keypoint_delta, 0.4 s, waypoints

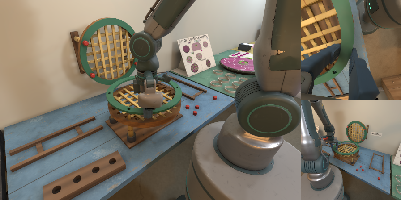R -8 349 450, 1 100 1, 11 1 -99, 28. Base. Camera 516, 0 54 84, 100 0 0

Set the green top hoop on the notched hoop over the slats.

R500505498504501473497501529 B500500500
